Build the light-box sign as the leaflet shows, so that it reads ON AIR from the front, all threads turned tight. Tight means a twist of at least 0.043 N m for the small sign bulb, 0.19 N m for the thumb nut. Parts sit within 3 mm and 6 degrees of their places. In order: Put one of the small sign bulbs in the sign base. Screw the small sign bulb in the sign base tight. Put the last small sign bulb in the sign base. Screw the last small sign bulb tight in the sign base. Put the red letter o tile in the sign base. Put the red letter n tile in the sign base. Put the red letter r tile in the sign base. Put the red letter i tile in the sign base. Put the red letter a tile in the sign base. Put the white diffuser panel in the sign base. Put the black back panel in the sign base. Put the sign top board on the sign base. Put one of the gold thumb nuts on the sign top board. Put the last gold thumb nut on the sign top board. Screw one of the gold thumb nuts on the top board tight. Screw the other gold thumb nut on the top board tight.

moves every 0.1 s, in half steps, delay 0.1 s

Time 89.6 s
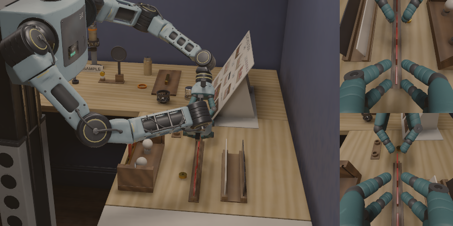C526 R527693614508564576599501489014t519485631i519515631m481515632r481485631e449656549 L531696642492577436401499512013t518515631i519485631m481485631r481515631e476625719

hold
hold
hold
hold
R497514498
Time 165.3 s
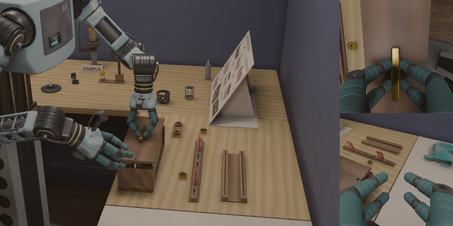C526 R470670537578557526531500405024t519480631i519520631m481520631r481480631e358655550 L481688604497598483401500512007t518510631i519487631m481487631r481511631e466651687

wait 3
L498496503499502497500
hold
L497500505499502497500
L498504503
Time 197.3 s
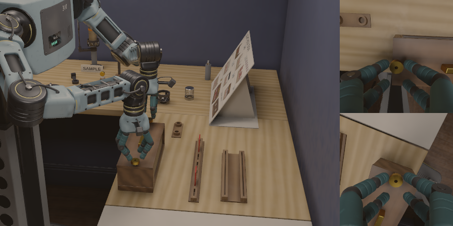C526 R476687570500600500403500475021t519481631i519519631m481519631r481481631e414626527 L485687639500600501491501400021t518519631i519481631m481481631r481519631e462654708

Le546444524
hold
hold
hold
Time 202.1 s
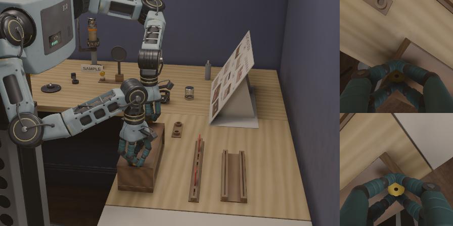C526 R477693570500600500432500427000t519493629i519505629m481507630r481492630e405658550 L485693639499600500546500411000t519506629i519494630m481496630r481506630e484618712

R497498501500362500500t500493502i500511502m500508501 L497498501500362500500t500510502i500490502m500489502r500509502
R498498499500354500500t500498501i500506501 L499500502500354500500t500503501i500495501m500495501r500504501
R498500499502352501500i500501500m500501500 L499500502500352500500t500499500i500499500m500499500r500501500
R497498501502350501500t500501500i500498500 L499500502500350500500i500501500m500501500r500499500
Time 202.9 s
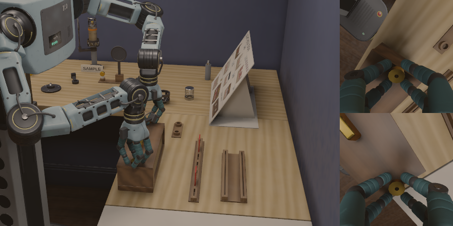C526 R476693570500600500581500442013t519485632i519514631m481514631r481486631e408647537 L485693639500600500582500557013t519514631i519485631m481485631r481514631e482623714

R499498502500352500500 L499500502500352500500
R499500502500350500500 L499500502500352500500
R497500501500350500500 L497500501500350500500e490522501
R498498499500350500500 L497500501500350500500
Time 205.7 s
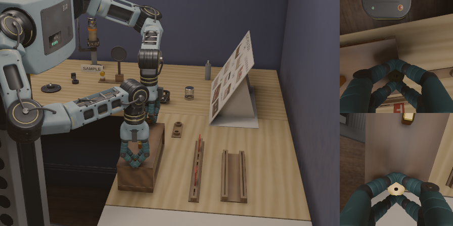C526 R477693570500600500600500492000t519497630i519504631m481503630r481496630e409642534 L485693639500600499540501592000t519502630i519495631m481496630r481503630e481627715

R496498503500650500500 L496498503500650500500
R496498503500648500500 L496498503500648500500
R498498503500648500500 L496500503500648500500e509476491
R499498502500650500500 L496498503500650500500
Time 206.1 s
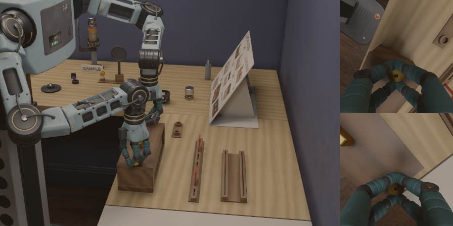C526 R477693570500600500557500418000t519497630i519504631m481503630r481496630e408647538 L485693639499600500597501526000t519502629i519495631m481496630r481503631e482623714

R499498502498650499500 L498498503501650498500
R498498503497650501500e497532537 L498498503500650500500
R499498502499650502500 L498500503500650500500
R499498502500640500500m500484491 L498500503500642500500m500516491
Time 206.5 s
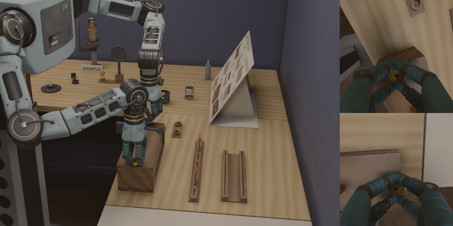C526 R477693570500600500471500404000t519497630i519504631m481503630r481496630e406653544 L485693639499600500581501441000t520502629i519496631m481497630r481504631e483619713

R499498502498598499500t499506496i500488493m500490494r500509495 L498498503500598500500t499496497i500512493m500510494r500488493
R499498502498542499500t499497499i500501498m500502498r500498499 L499498502500542500500t499505500i500500498m500499499r500500498
R499498502498468499500t499490500i500509500m500510500r500490501 L499498502500468500500t499511501i500491500m500490501r500509500e501500498
R499498502500410500500t500489501i500512501m500512501r500488502 L499498502498410499500t499512502i500488501m500488502r500510501
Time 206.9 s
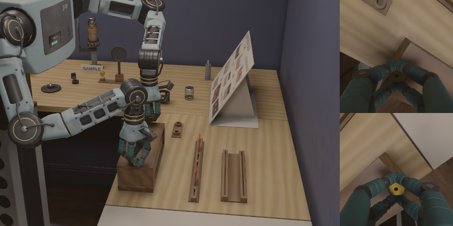C526 R477694570500600500428500430000t519496630i519504630m481504629r481496629e405658550 L485694639499600501542501409000t519504629i519496630m481497629r481505630e484617712

R499498502500372500500t500490501i500512501m500512502r500488502 L499498502501372498500t499511502i500488502m500488502r500511501
R497498501500358500500t500495501i500508501m500509502r500494501e509460455 L499500502500358500500t500505501i500492501r500509501
R497498501500354500500t500499501i500502501m500503501r500499501 L497500501500354500500t500501500i500498500m500498500r500503500
R498498499500354500500i500499500m500499500r500501500 L497500501500354500500t500498500i500501500r500499500
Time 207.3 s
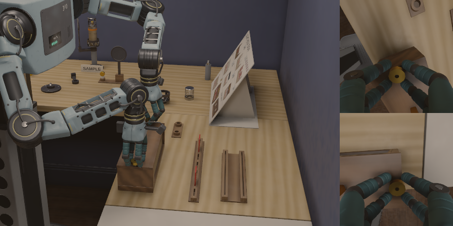C526 R477693570500600500493500400015t519484631i519516631m481516631r481484631e407653544 L485693639499600500592501460016t518516631i519484631m481485631r481516631e483619713

R498500499500354500500t500501500 L497498501500354500500m500501500r500498500
R497500501500354500500 L499500502500352500500t500499500m500501500e494518503
R497498501502354501500 L499500502500352500500
R497498501502352501500 L499500502500352500500
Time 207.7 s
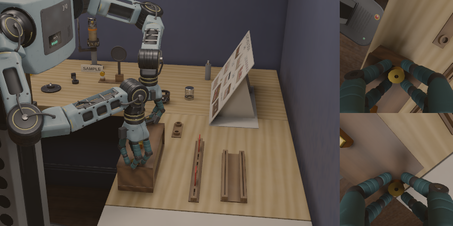C526 R477694570500600499572499431013t519485631i519515631m481515631r481485631e408647538 L485693639500600500589500545012t518514631i519486631m481485631r481514631e482623714

R498498499502352501500 L497500501500354500500
R497498501500352500500 L497498501500354500500
R499498502500354500500 L497498501500354500500e493518501
R499498502500354500500 L497500501500352500500
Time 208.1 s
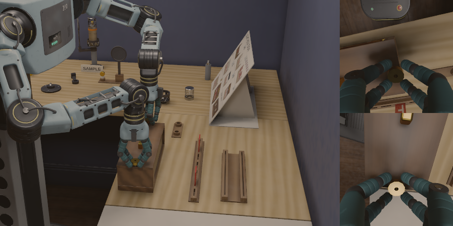C526 R477693570500600500599500512013t519485631i519515631m481515631r481485631e409642534 L485693639500600500522500598012t518514631i519486631m481486631r481514631e480627715

R498498499500354500500 L499500502500352500500
R498498499500354500500 L497500501500352500500
R497498501500352500500 L499498502500352500500
R499500502500352500500 L497498501501354498500
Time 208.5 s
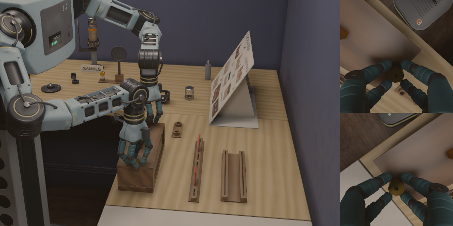C526 R477693570500600500554500584013t519485631i519515631m481515631r481485631e410638531 L485693639500600500439500579012t518514631i519486631m481486631r481514631e479631715

R499500502502352501500 L499500502501354498500e487524499
R499498502500354500500 L499500502501354498500
R497498501500354500500 L499500502498352499500
R497498501500354500500 L497498501498352499500
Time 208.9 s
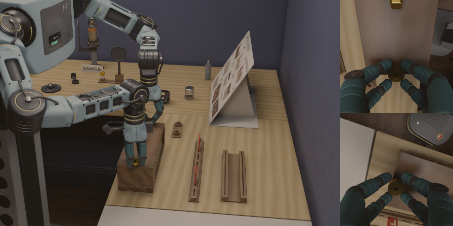C526 R477693570500600500470500595013t519485631i519515631m481515631r481485631e412634530 L485693639500600501400500503012t518514631i519486631m481486631r481514631e476636715

R499498502500352500500 L497498501498352499500e483528497
R499500502500352500500t500505500i500495500m500495500r500505500 L497500501500354500500t500495500i500505500m500505500r500495500
R497498501500352500500e510480494 L499500502501354498500
R497498501500362500500t500505500i500495500m500495500r500505500 L499500502500360500500t500495500i500505500m500506500r500495500
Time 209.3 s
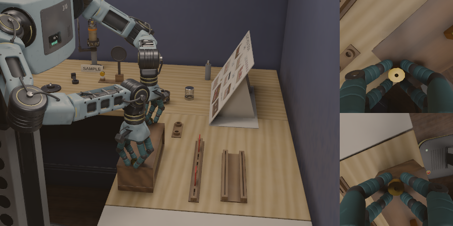C526 R477694570500600500407500537009t519488631i519513631m481513631r481487631e413631528 L485693639500600500434500425008t518512631i519488631m481487631r481513631e473641715

R497498501500402500500t500505500i500495500m500495500r500505500 L497500501500402500500t500499500i500505500m500506500r500495500
Rt500505500i500495500m500495500r500505500 L497500501500448500500t500501500i500505500m500506500r500495500
R499500502500482500500t500505500i500495500m500495500r500503500 Lt500499500i500503500m500503500r500497500
Rt500503498i500496498m500496498r500504498 Lt500494498i500506497m500506497r500494497
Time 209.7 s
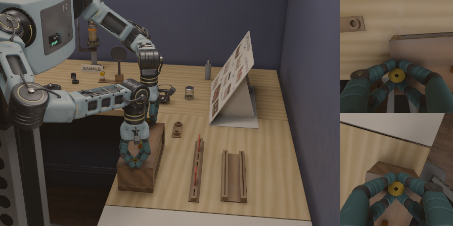C526 R477693570499600500401499484000t519493632i519508632m481508631r481492632e414629528 L485693639500600500482500402002t518511631i519493631m481493632r481508631e470645714

Rt500509496i500487494m500487494r500514494 Lt500490496i500511494m500511493r500489494
Rt500513493i500480489m500481489r500520489 Lt500490495i500512493m500513492r500487493
R497498501501528498500t500513493i500479489m500480489r500521489 L499498502500528500500t500490496i500513494m500514493r500487493
R497498501501574498500m500481490 L497496501500574500500t500492497i500511495m500513494r500488494
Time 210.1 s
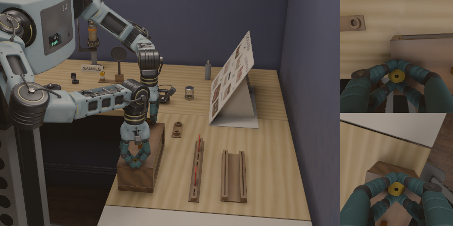C526 R477694570499600500401499484000t519495630i519507631m481505630r481494631e414629528 L485694639500600500482500402000t519507630i519495630m481494630r481506630e470645714

R499498502500616500500r500519490 L497496501500616500500e523468504
R499498502500640500500t499512494 L497498501500640500500t500492496i500513493m500514493r500487493
R499498502499648502500 L499498502500648500500t499491495i500515492m500516492r500485492
R499498502500650500500 L499498502500650500500t499490495i500517491m500517491r500483491
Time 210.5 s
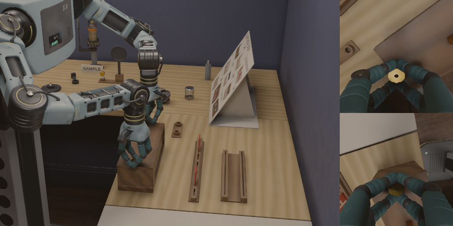C526 R477694570500600501413500549000t519496630i519506631m481506631r481495631e413631528 L485694639500600501425501434000t519506630i519494630m481494630r481506630e473641714

R499498502500650500500e499514506 L499498502500650500500t499489495m500518490
R499498502500650500500 L497498501500648500500
R499498502500650500500 L497498501499648502500e520466502
R499498502499648502500 L499498502499650502500t500490495
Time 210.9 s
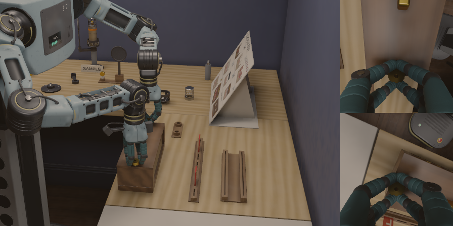C526 R477694570500600501483499599000t519495630i519506631m481506631r481495631e412633529 L485694639501600500401501517000t519505630i519494630m481495630r481506630e476637715

R497498501499648502500 L499496502499650502500
R497498501500650500500 L499496502500650500500
R497498501500650500500 L497498501500650500500
R499498502500650500500 L496498503500650500500
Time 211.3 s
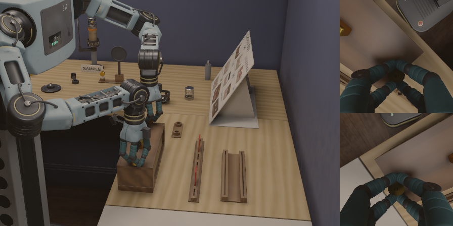C526 R477694570500600500566500575000t519495630i519506631m481506631r481495631e411637531 L485694639500600500452500587000t519505630i519494630m481495630r481506630e478631715

R499498502500650500500 L498498503500648500500e514470496
R499498502500650500500 L498498503500648500500
R497498501500650500500 L499498502500650500500r500483491
R497498501500650500500 L499498502500650500500
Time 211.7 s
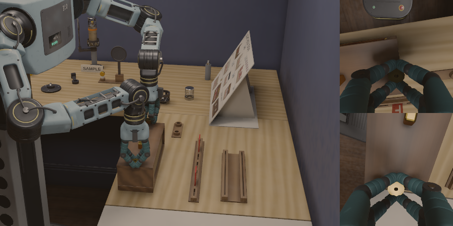C526 R477694570500600500600500495000t519495630i519506631m481505631r481495631e409642534 L485694639500600499537501593000t519505630i519494630m481495630r481506630e481627715

R496498503499650502500 L499496502500650500500
R499498502497648501500 L499498502500650500500
R498498503498648499500e497528526 L499498502500650500500e511474492
R499498502498650499500 L499498502500650500500
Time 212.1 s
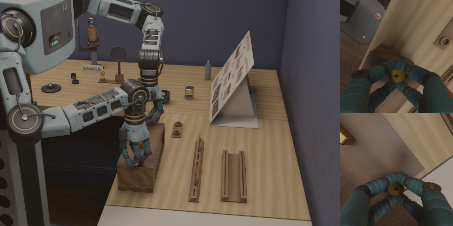C526 R477694570499600500559500419000t519495630i519506631m481505631r481495631e408647538 L485694639499600500596501528000t519505630i519494630m481495630r481506630e482623714

R499498502500650500500 L499498502500648500500
R499498502500650500500 L499498502500648500500
R499498502500648500500 L499498502498650499500
R499498502498648499500 L499498502498650499500e507478492
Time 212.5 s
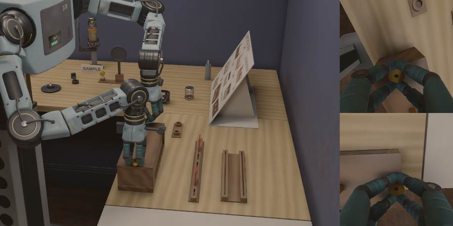C526 R477694570500600500474500403000t519495630i519506631m481506631r481495631e407653543 L485694639499600501583501444000t519505630i519494630m481495630r481506630e484620713

R499498502498622499500t500510495i500483491m500483491r500516491 L499496502498622499500t499491496i500515492m500516492r500485492
R499498502498574499500t500502498i500493496m500493496r500507496 L499498502500574500500t499498498i500506496m500506496r500494496
R499498502500506500500t500494500i500504499m500504499r500495499 L499498502500504500500t499506501i500495500m500495500r500504500
R499498502500436500500t500491500i500508500m500508500r500491500e507480474 L499498502500436500500t500508501i500492501m500491501r500508501
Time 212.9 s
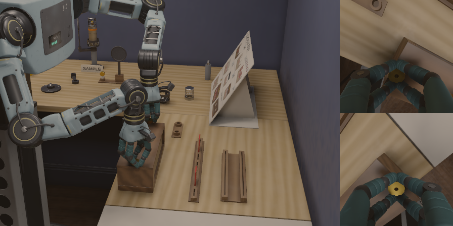C526 R477694570500600500422500438000t519494630i519507631m481506631r481494631e405658550 L485694639500600500533500405000t519506630i519494630m481494630r481507630e484616712

R499498502500386500500t500492501r500492501 L499498502500386500500t500507501i500492501r500508501
R499498502498360499500i500506501m500507501r500493501 L497498501500362500500t500505501i500493501m500494501r500507501
R497498501500352500500r500497501 L497498501500354500500t500502500i500497500
R497498501500352500500i500501500m500501500r500499500 L497498501500352500500m500499500r500501500e495516504
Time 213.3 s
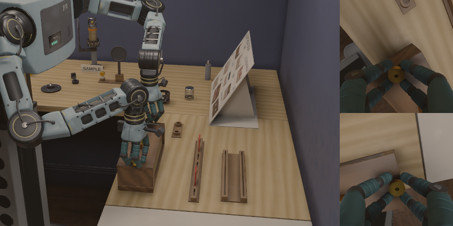C526 R477694570500600500475500403012t519486631i519514631m481514631r481486631e406654545 L485694639499600500583501444012t519514631i519486631m481486631r481514631e484619713

R497498501500352500500 L497500501500350500500
R497498501500350500500 L499500502500350500500r500499500
R498498499502350501500 L499500502500350500500
R498498499502350501500e509462471 L499498502500350500500
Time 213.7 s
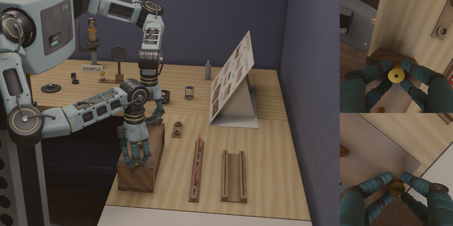C526 R477694570500600499560499420013t519486631i519514631m481515631r481486631e408648539 L485694639500600500596501529013t519514631i519485631m481486631r481515631e483622714

R497498501502352501500 L497500501500350500500
R497498501500352500500 L497500501500352500500
R497500501500352500500 L497500501500352500500e493518501
R497500501500350500500 L497498501500352500500
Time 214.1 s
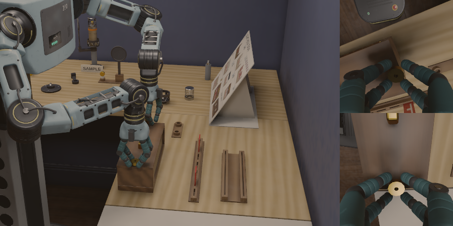C526 R477694570500600500600500496013t519486631i519514631m481514631r481486631e409642534 L485694639500600500537500593013t519514631i519485631m481486631r481514631e481626715

R500498500500350500500 L497498501500350500500
R500498500502350501500 L499498502500350500500
R499498502502352501500 L499500502500350500500
R497498501500352500500 L499500502500350500500
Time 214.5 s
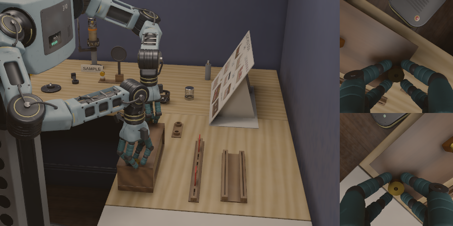C526 R477694570500600500565500576013t519486631i519514631m481514631r481486631e411638531 L485693639500600500451500587013t519514631i519485631m481486631r481514631e479630715

R497498501500352500500t500505500i500496500m500495500r500505500 L497500501500350500500t500496500i500504500m500506500r500495500e487526499
R497498501500350500500 L497500501499352497500
R499500502500376500500t500505500i500496500 L497500501501378498500t500496500i500504500m500506500r500495500
R499500502500424500500t500505500i500495500m500495500r500505500 L499500502500426500500t500496500i500504500m500506500r500495500
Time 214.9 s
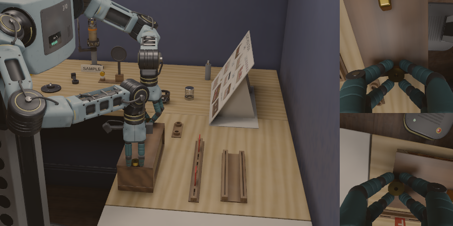C526 R477694570500600500483500599006t519490631i519512631m481511631r481489631e412634530 L485694639500600500401500517007t519511631i519488631m481490631r481511631e477635715

Rt500505500m500495500r500500501 L499498502500468500500t500496500i500504500m500506500r500495500
Ri500495500r500499500 Lt500495500i500502500r500495500
Rt499501500i500497500r500501500 Lt500495500i500499500m500503499
Rt499506497i500492496m500492496r500510496 Lt500495498i500508497m500510496r500491496
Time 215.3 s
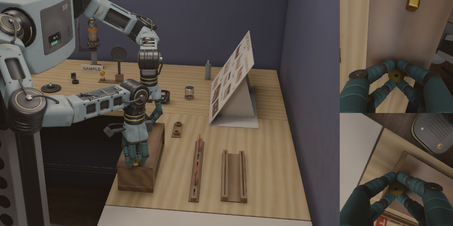C526 R477694570500600500461500592000t519494632i519508631m481508631r481490631e412633529 L485693639500600500400500494001t519508631i519491631m481493632r481507632e476637715

Rt499511495i500485493m500485493r500517493 Lt500491495i500516493m500518491r500484492
Rt500514493i500481489m500480489r500521489 L499500502t500487493i500522490m500522488r500478488
R499498502t500509496i500487494m500487494r500513494
L498500503t499491495i500516492m500518490r500482490
Lt499493497i500513494m500515492r500485493
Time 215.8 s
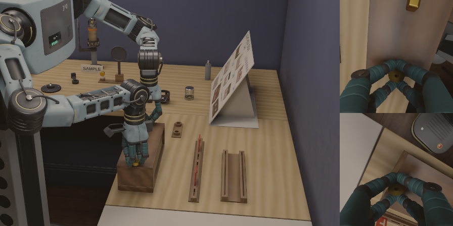C526 R477694570500600500461500592000t519495631i519507631m481506631r481494631e412633529 L485694639500600500400500495000t519505630i519494631m481495632r481506632e476637715

hold
Lt500491496i500515493m500517491r500483491
Lt500489494i500517491m500519489r500481489
Lt500488494i500518490m500521488r500479488
R499498502500508500500 L498500503500508500500
R499498502500550500500 L498500503500548500500
R499498502500596500500 L498500503500596500500m500519489
R499498502500632500500t499507497i500488494m500486493r500514493 L498500503500630500500t499491495r500482490e516470500
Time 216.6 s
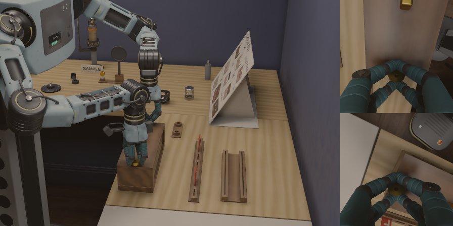C526 R477694570500600500476500597000t519497630i519504630m481506631r481494630e412634529 L485694639500600500400500510000t519502629i519496630m481497631r481504630e476636715

R499498502500644500500t499508496i500487493m500484492r500516492 L498500503500646500500
R499498502500648500500t499510495i500485492m500482491r500517491e497516510 L498500503500650500500
R499498502500650500500i500484491m500481490r500518490 L498498503500650500500t499492496
R499498502500650500500 L499498502500650500500
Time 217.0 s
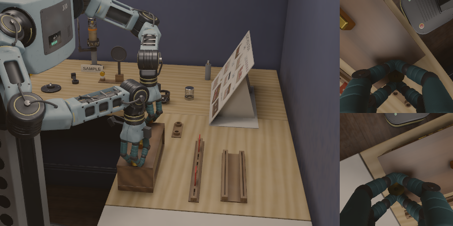C526 R477694570500600500557500582000t519497630i519504630m481506631r481495630e411637531 L485694639501600500442500582000t519502629i519495630m481497631r481503630e478632715

R499498502500650500500 L499498502500650500500
R499498502500650500500 L498500503500650500500
R499498502500650500500 L499500502500648500500e513472493
R499498502500650500500 L498500503502648501500
